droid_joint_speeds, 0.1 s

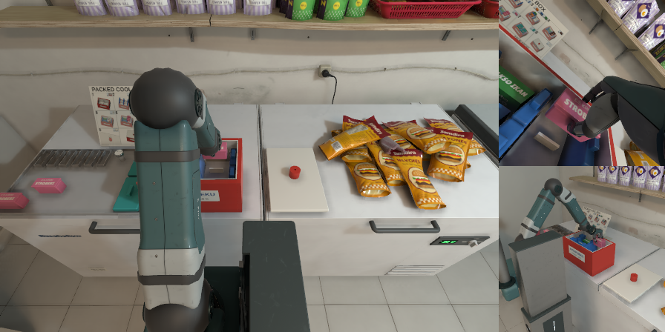R joints 89 32 116 -19 1, 82 -590 210, 2 -24 -97, -1 -97 24, 25, tips 15 18 124, 15 73 125, 6 45 63. Torso joints 755. Base. Head -90 48. Camera -60 94 865, 0 -67 -74, -100 0 0

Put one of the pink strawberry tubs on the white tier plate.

[-0.01, 0.31, -0.08, -0.23, 0.01, 0.89, 0.000, 0.000, 0.000, 0.000, 0.000, 0.000, 0.000, 0.000, 0.000, 0.000, 0.000, 0.000, 0.00, 0.00, 0.00]
